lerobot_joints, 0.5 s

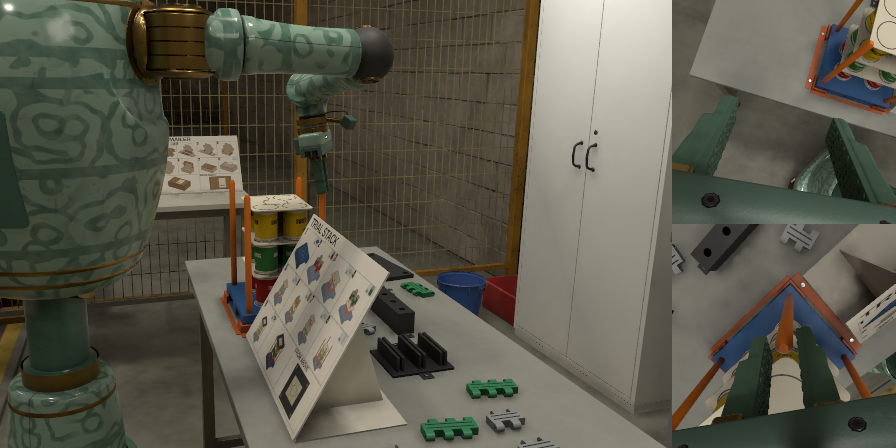R joints 90 56 -103 99 110 -99 -17, 448 -351 314, 1 -16 -99, -100 -3 0, 20. L joints 90 42 -79 97 111 -79 -155, 531 120 481, 34 -45 -83, -80 -60 0, 66. Torso joints 567. Base. Camera -891 -700 563, 95 23 -23, 23 -97 1
{"right_j1.pos": 89.6, "right_j2.pos": 56.5, "right_j3.pos": -102.9, "right_j4.pos": 99.0, "right_j5.pos": 110.3, "right_j6.pos": -99.1, "right_j7.pos": -17.3, "right_grip.pos": 18, "left_j1.pos": 89.8, "left_j2.pos": 42.1, "left_j3.pos": -78.8, "left_j4.pos": 97.4, "left_j5.pos": 111.5, "left_j6.pos": -78.6, "left_j7.pos": -155.5, "left_grip.pos": 60, "t1.pos": 567.2, "forward.pos": 0.0, "left.pos": 0.0, "turn_left.pos": 0.0}

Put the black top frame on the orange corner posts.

{"right_j1.pos": 94.8, "right_j2.pos": 57.4, "right_j3.pos": -102.3, "right_j4.pos": 100.4, "right_j5.pos": 116.7, "right_j6.pos": -105.3, "right_j7.pos": -15.2, "right_grip.pos": 16, "left_j1.pos": 89.9, "left_j2.pos": 42.1, "left_j3.pos": -78.8, "left_j4.pos": 97.5, "left_j5.pos": 111.5, "left_j6.pos": -78.6, "left_j7.pos": -155.4, "left_grip.pos": 60, "t1.pos": 567.2, "forward.pos": -0.2, "left.pos": 0.1, "turn_left.pos": 0.0}
